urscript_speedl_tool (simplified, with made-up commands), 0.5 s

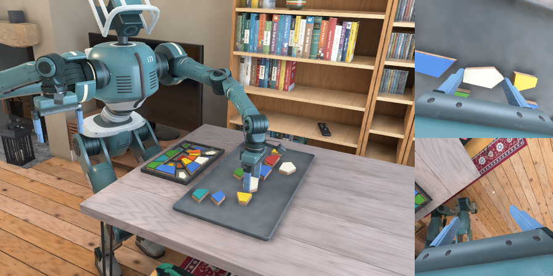R -438 413 982, 0 100 0, -74 0 -67, 110. L 165 594 1028, 0 100 0, -46 0 -89, 85. Base. Camera 621, 1 39 92, 100 -2 0

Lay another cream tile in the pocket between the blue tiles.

right: speedl(in_tool([0.000, 0.000, 0.000, 0.00, 0.00, 0.00]), a=5)
right: rq_move(0)
left: speedl(in_tool([-0.116, 0.026, -0.067, 0.01, 0.00, -0.27]), a=5)
left: rq_move(82)
set_base([0.000, 0.000, 0.000])
